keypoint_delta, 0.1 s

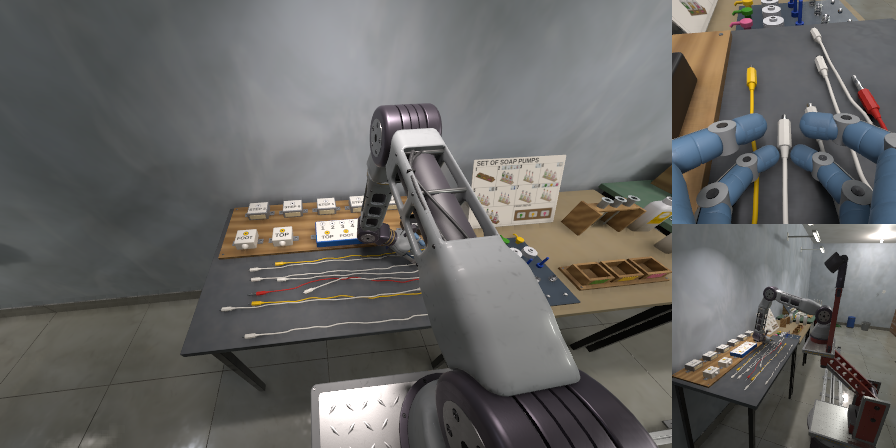R 326 665 523, 87 50 0, 0 0 -100, 22, tips 18 -19 131, 18 19 130, -18 13 146, -18 -12 146. Base. Head -6 45. Camera 692, 0 70 71, 100 0 0

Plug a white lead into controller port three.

R503502500499500504499500495t500500500i500501500m500500500r500498501 B500500500 E500500
